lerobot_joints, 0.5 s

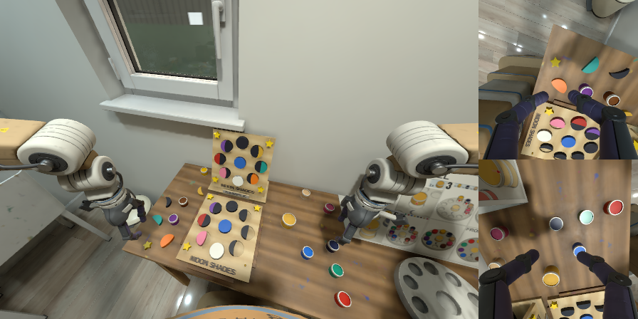R joints 107 47 -115 127 -73 1 17, 307 -290 149, 0 -1 -100, -87 49 0, 52, tips 0 -35 146, 0 34 147. L joints 110 47 -120 127 -70 2 -6, 309 310 143, 0 -1 -100, 99 13 0, 27, tips 0 22 146, 0 -21 147. Torso joints 568. Base. Camera 100 14 622, 72 0 -69, 1 -100 1
{"right_j1.pos": 106.5, "right_j2.pos": 47.5, "right_j3.pos": -114.8, "right_j4.pos": 127.1, "right_j5.pos": -73.4, "right_j6.pos": 0.9, "right_j7.pos": 16.8, "right_grip.pos": 42, "right_thumb_x.pos": 0.0, "right_thumb_y.pos": -34.9, "right_thumb_z.pos": 146.1, "right_index_x.pos": 0.0, "right_index_y.pos": 34.1, "right_index_z.pos": 146.7, "left_j1.pos": 109.8, "left_j2.pos": 46.7, "left_j3.pos": -119.6, "left_j4.pos": 126.8, "left_j5.pos": -70.0, "left_j6.pos": 1.6, "left_j7.pos": -5.7, "left_grip.pos": 21, "left_thumb_x.pos": 0.0, "left_thumb_y.pos": 21.8, "left_thumb_z.pos": 146.3, "left_index_x.pos": 0.0, "left_index_y.pos": -21.3, "left_index_z.pos": 147.2, "t1.pos": 568.1, "forward.pos": 0.0, "left.pos": 0.0, "turn_left.pos": 0.0}

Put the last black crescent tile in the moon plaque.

{"right_j1.pos": 106.7, "right_j2.pos": 46.9, "right_j3.pos": -114.6, "right_j4.pos": 127.6, "right_j5.pos": -73.5, "right_j6.pos": 1.0, "right_j7.pos": 18.0, "right_grip.pos": 42, "right_thumb_x.pos": 0.0, "right_thumb_y.pos": -35.1, "right_thumb_z.pos": 146.1, "right_index_x.pos": 0.0, "right_index_y.pos": 34.3, "right_index_z.pos": 146.7, "left_j1.pos": 109.9, "left_j2.pos": 47.6, "left_j3.pos": -119.8, "left_j4.pos": 127.0, "left_j5.pos": -69.9, "left_j6.pos": 1.4, "left_j7.pos": -6.4, "left_grip.pos": 21, "left_thumb_x.pos": 0.0, "left_thumb_y.pos": 22.2, "left_thumb_z.pos": 146.3, "left_index_x.pos": 0.0, "left_index_y.pos": -22.3, "left_index_z.pos": 147.8, "t1.pos": 568.1, "forward.pos": -2.6, "left.pos": -70.1, "turn_left.pos": -8.8}
